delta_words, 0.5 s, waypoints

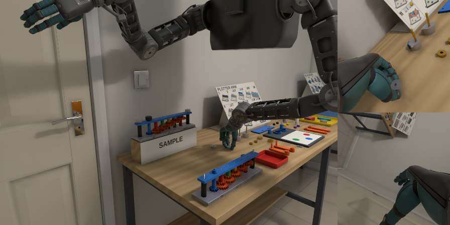R -322 -84 663, -87 44 21, -16 15 -97, 96, tips 15 -12 123, 21 106 124, 4 106 125, -13 107 122. L 291 434 1087, 0 100 0, 35 0 -94, 24, tips 15 -27 124, 24 -66 126, 6 -65 125, -10 -40 67. Base. Camera 451, 0 23 97, 100 2 0

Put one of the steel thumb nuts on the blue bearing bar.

R right 0 L down 1 close 17t500494498i499504499m500502499r500500495 B500500500
